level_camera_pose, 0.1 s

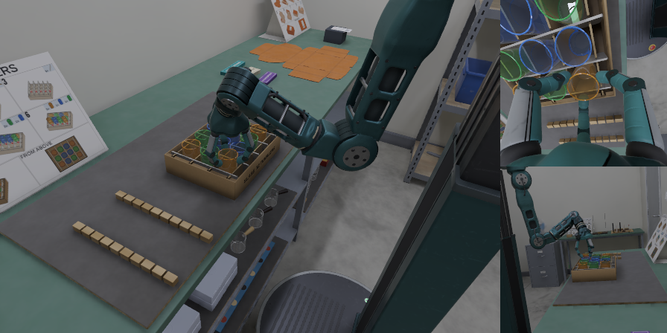R -33 472 658, -1 99 11, 29 11 -95, 43, tips 0 -31 152, 26 15 153, -25 14 152. Base. Camera 569, 3 61 79, 100 -5 0
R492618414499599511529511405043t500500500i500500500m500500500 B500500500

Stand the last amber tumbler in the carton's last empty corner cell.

R492621414499599511529511405028t500512496i485495494m513494495
